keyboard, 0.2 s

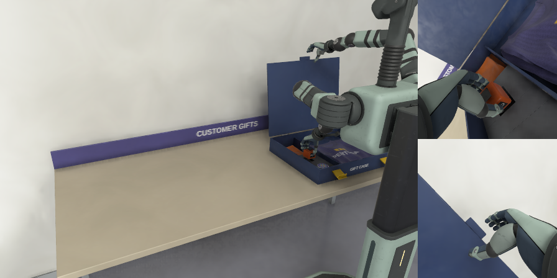R 581 281 1828, -25 79 55, -31 -61 73, 64, tips 13 1 104, 18 77 106, 3 78 105, -11 77 102. L 534 730 1515, 0 100 0, 40 0 -92, 43, tips 13 -10 105, 18 -65 106, 3 -66 105, -10 -66 102. Base. Camera 813, 0 40 92, 100 1 0

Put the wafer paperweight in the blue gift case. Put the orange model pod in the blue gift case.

R> a4 r2 w9 x1 L> a1 f5 x15
